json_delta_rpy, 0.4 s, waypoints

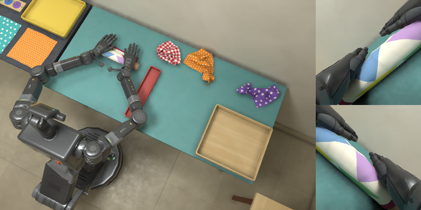R 734 -76 -5, 43 9 -90, 88 19 44, 28, tips 52 105 74, 27 144 97, 4 154 102, -17 145 98, -40 123 85. L 738 89 -5, 43 -9 -90, -88 19 -44, 29, tips 53 -104 74, 27 -143 96, 4 -153 102, -17 -145 97, -40 -123 86. Base. Camera 75 -577 1626, 26 11 -96, 42 -91 1

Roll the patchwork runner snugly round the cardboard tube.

{"right": {"position": {"x": 13.9, "y": 0.1, "z": -1.5}, "rotation": {"roll": 0.0, "pitch": -0.1, "yaw": 0.0}, "grip": 0.32, "thumb": {"thumb_x": 5.5, "thumb_y": -2.1, "thumb_z": 0.2}, "index": {"index_x": 0.2, "index_y": -0.7, "index_z": -0.5}, "middle": {"middle_x": -0.1, "middle_y": -0.8, "middle_z": 0.5}, "ring": {"ring_x": 0.0, "ring_y": 0.1, "ring_z": -0.2}, "little": {"little_x": -0.1, "little_y": -0.6, "little_z": 0.6}}, "left": {"position": {"x": 14.1, "y": -0.8, "z": -2.0}, "rotation": {"roll": 0.2, "pitch": -0.2, "yaw": 0.0}, "grip": 0.30, "thumb": {"thumb_x": -2.3, "thumb_y": -1.2, "thumb_z": 0.5}, "index": {"index_x": 0.0, "index_y": -0.4, "index_z": -0.3}, "middle": {"middle_x": 0.1, "middle_y": 0.0, "middle_z": 0.0}, "ring": {"ring_x": 0.0, "ring_y": -0.4, "ring_z": -0.3}, "little": {"little_x": 0.0, "little_y": 0.3, "little_z": 0.4}}}
